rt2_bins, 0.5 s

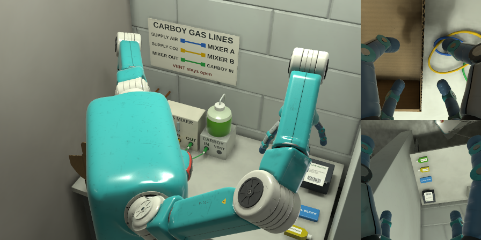R 363 -211 708, 0 0 -100, 0 100 0, 126, tips 0 -73 123, 72 0 123, 0 72 123, -72 0 123. L -19 440 98, 0 -1 -100, -18 98 -1, 69, tips 0 42 123, 41 0 123, 0 -41 123, -41 0 123. Base. Camera -12 -948 1426, 12 77 -63, 99 -16 -2

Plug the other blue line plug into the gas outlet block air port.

0 128 128 128 128 128 128 0 128 128 128 128 128 128 128 128 128 128 128 128 128 130 99 127 129 127 115 128 128 128 128 128 128 128 128 128 128 128 128 128 128 128
